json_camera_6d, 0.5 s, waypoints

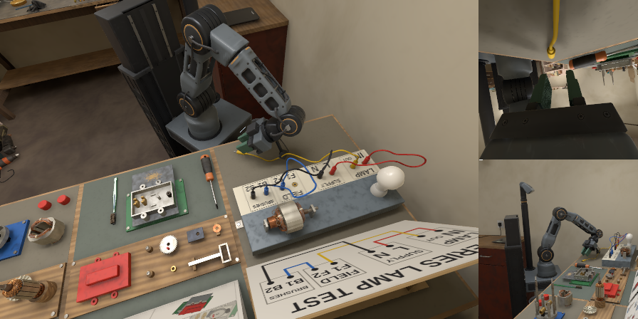R 13 -51 746, -72 31 62, -14 81 -57, 28. Base. Camera 643, -8 -57 -82
{"arm": {"position": [0.013, -0.051, 0.746], "rotation": [0.680, 0.495, 0.540, -0.139, 0.811, -0.568], "gripper": 0.028}, "base": [0.000, 0.000, 0.000]}

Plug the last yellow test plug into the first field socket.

{"arm": {"position": [0.012, -0.034, 0.776], "rotation": [0.650, 0.597, 0.470, -0.343, 0.782, -0.520], "gripper": 0.028}, "base": [0.000, 0.000, 0.000]}
